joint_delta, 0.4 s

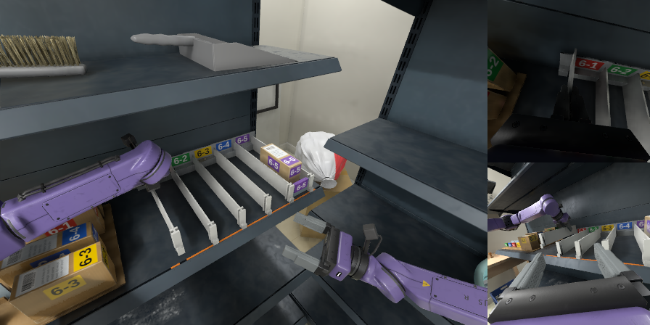R joints 90 76 64 122 56 -40 38, 473 -119 967, 40 90 15, 91 -41 0, 94. L joints 96 47 91 96 15 108 48, 651 286 986, 59 40 -70, 56 -83 0, 8. Torso joints 666. Base. Head 0 34. Camera 139 0 1400, 82 0 -57, 0 -100 0

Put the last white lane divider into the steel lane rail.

R500500500500500500500501 L475501497493495472520492 B500500500
